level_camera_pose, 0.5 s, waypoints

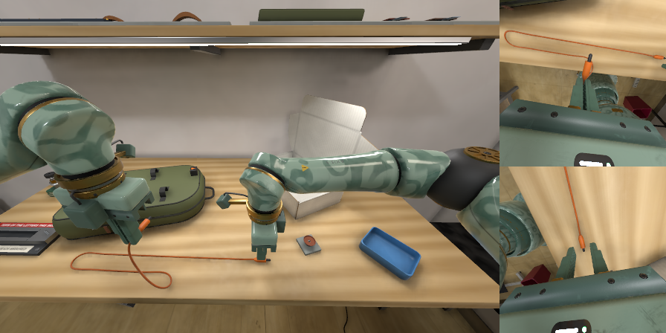R 27 380 238, 0 100 0, 2 0 100, 28. L -217 271 192, 0 100 0, 99 0 -11, 2. Base. Head 0 32. Camera 1255, 0 53 85, 100 0 0
R507595309500600500502500600028 L446568298500600500599500489002 B500500500 E500500

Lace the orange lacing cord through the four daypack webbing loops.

R500602309500600500503500600028 L446568298500600500599500489000
